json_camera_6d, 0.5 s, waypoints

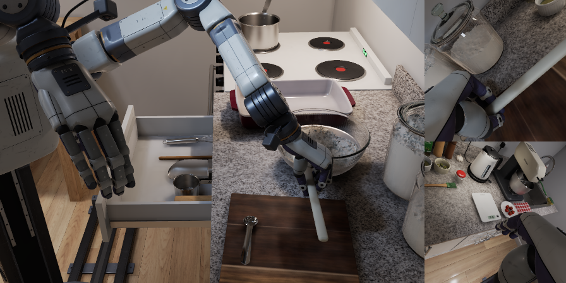R -149 27 624, 2 84 54, 66 40 -64, 96, tips 15 -12 123, 21 106 124, 4 106 125, -13 107 122, -28 104 102. L 212 108 1010, 1 85 52, -98 -9 17, 0, tips 15 -42 124, 21 -53 125, 4 -52 124, -12 -48 122, -28 -51 109. Base. Camera 908, -2 -84 -54
{"right": {"position": [-0.149, 0.027, 0.624], "rotation": [0.751, -0.372, 0.546, 0.660, 0.396, -0.638], "gripper": 0.096, "thumb": [0.015, -0.012, 0.123], "index": [0.021, 0.106, 0.124], "middle": [0.004, 0.106, 0.125], "ring": [-0.013, 0.107, 0.122], "little": [-0.028, 0.104, 0.102]}, "left": {"position": [0.212, 0.108, 1.010], "rotation": [-0.186, 0.516, -0.836, -0.982, -0.085, 0.166], "gripper": 0.000, "thumb": [0.015, -0.042, 0.124], "index": [0.021, -0.053, 0.125], "middle": [0.004, -0.052, 0.124], "ring": [-0.012, -0.048, 0.122], "little": [-0.028, -0.051, 0.109]}, "base": [0.000, 0.000, 0.000]}

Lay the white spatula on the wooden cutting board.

{"right": {"position": [-0.149, 0.027, 0.624], "rotation": [0.751, -0.373, 0.546, 0.660, 0.397, -0.638], "gripper": 0.096, "thumb": [0.015, -0.012, 0.123], "index": [0.021, 0.106, 0.124], "middle": [0.004, 0.106, 0.125], "ring": [-0.013, 0.107, 0.122], "little": [-0.028, 0.104, 0.102]}, "left": {"position": [0.195, 0.199, 0.999], "rotation": [-0.200, 0.459, -0.865, -0.980, -0.092, 0.177], "gripper": 0.000, "thumb": [0.015, -0.050, 0.122], "index": [0.021, -0.046, 0.122], "middle": [0.004, -0.053, 0.124], "ring": [-0.012, -0.048, 0.122], "little": [-0.028, -0.050, 0.109]}, "base": [0.000, 0.000, 0.000]}
